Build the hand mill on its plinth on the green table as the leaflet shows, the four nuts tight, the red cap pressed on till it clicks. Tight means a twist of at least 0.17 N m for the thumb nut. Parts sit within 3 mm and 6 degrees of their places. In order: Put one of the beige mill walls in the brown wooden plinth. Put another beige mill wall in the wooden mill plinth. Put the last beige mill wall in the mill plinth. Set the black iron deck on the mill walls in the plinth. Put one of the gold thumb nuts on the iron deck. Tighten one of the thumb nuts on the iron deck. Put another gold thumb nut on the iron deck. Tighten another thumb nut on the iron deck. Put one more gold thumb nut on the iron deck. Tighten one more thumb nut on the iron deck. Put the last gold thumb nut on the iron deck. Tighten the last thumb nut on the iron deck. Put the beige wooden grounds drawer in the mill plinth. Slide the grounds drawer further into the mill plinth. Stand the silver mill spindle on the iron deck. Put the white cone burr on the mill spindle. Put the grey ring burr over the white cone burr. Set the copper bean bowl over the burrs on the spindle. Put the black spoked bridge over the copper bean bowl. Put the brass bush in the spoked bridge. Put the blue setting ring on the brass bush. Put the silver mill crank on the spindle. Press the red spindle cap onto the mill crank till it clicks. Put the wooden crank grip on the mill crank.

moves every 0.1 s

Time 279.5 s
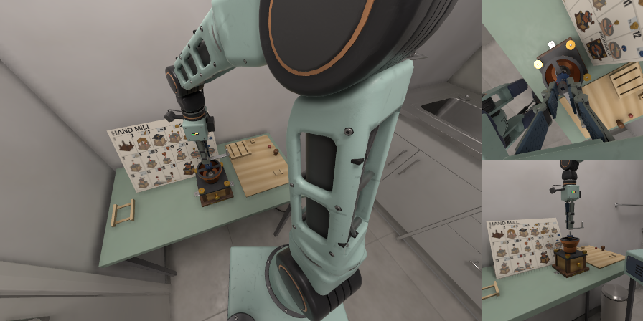C550 R466613345500600501493499600018e515505283

R499503500
hold
hold
R500501500
R500503500500500499500
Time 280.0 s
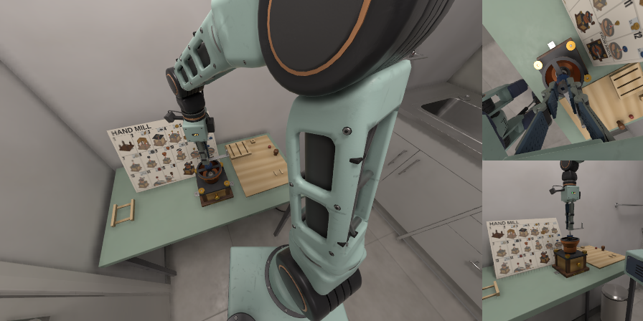C550 R466613345500600501493499600018e515505283

R500506500
R500508500
R501509500
R501509500
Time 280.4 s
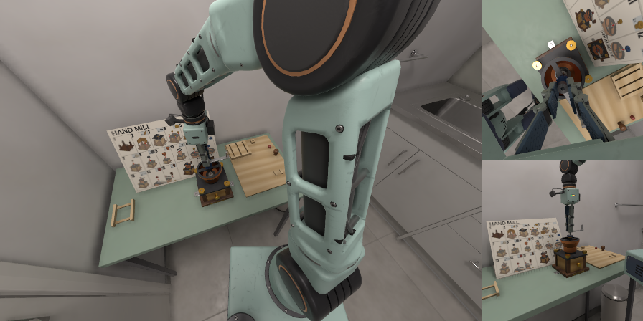C550 R466616345501600501493499600018e514506285

R500506500
hold
hold
hold
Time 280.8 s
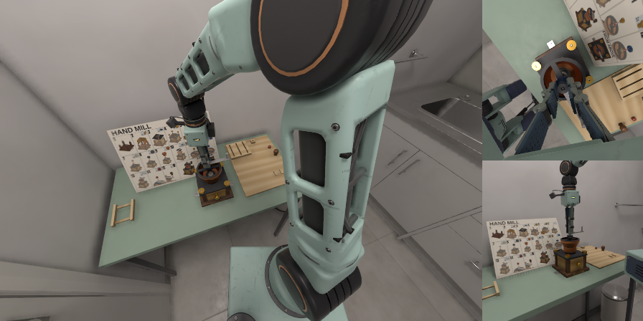C550 R466618345501600501493499600018e514506286

R500504500
R500508500
hold
R500502500500500500514
